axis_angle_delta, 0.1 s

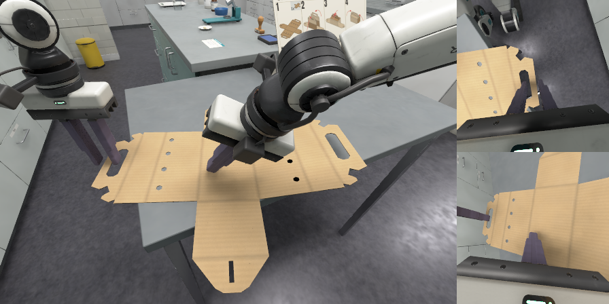R 428 -2 34, 33 41 -85, -4 -89 -45, 0. L 486 236 19, 0 0 -100, 5 100 0, 30. Base. Head -5 44. Camera 152 -7 336, 72 -6 -69, -9 -100 0

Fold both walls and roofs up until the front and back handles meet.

right position: 0.0 0.0 -0.9; rotation: -0.49 -0.79 0.36 0.1; gripper: 0.0
left position: 0.0 0.0 -0.8; rotation: -0.40 -0.82 -0.40 0.1
base: 0.0 0.0 0.0
head: -0.1 -0.1
